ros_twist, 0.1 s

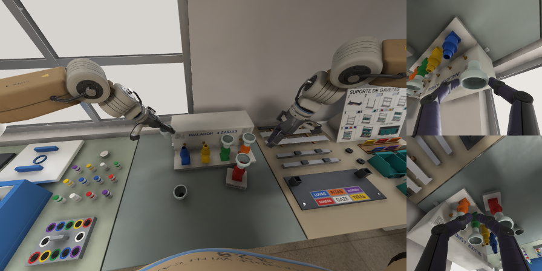R 411 -308 221, 12 18 -98, -81 59 0, 5, tips 0 -11 146, 0 10 147. L 535 98 222, 43 -31 -85, 59 81 0, 50, tips 0 33 145, 0 -33 146. Base. Head -7 45. Camera 99 -11 611, 69 -8 -72, -12 -99 0

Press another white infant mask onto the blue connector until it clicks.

right_twist: {linear: {x: -0.001, y: -0.005, z: -0.001}, angular: {x: 0.00, y: 0.00, z: 0.00}}
right_gripper: {position: 0.004}
right_thumb: {thumb_x: 0.000, thumb_y: 0.000, thumb_z: 0.000}
right_index: {index_x: 0.000, index_y: 0.000, index_z: 0.000}
left_twist: {linear: {x: -0.098, y: -0.177, z: -0.019}, angular: {x: 0.00, y: 0.00, z: 0.00}}
left_gripper: {position: 0.035}
left_thumb: {thumb_x: 0.000, thumb_y: 0.000, thumb_z: 0.000}
left_index: {index_x: 0.000, index_y: 0.000, index_z: 0.000}
cmd_vel: {linear: {x: 0.000, y: 0.000}, angular: {z: 0.00}}
head: {pan: 0.00, tilt: 0.00}
